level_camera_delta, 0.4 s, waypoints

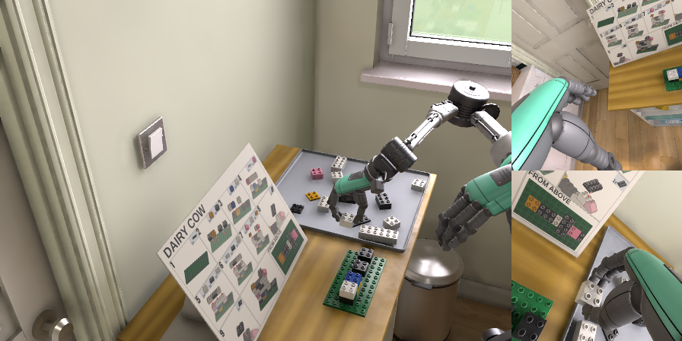R 188 827 1053, 0 100 1, -90 0 44, 27, tips 15 24 124, 24 66 125, 6 66 125, -10 42 56, -22 42 51. L 329 562 663, 0 100 0, 100 0 2, 96, tips 15 12 123, 21 -106 124, 4 -106 125, -13 -107 122, -28 -104 102. Base. Camera 909, -2 54 84, 100 5 0

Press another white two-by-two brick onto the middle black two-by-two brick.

R513508405500498500485t501513497i499494498m499495498r500500500l501499501 L500500500500500500500 B500500500
